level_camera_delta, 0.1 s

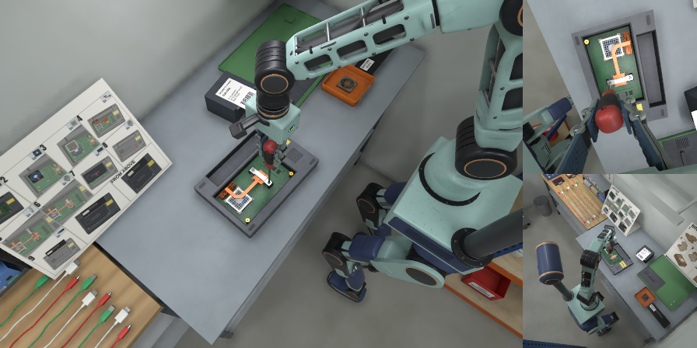R 25 699 403, 1 100 0, -76 1 65, 31. Base. Camera 884, 0 89 45, 100 0 0

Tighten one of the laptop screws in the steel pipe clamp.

R500501499501557500469 B500500500
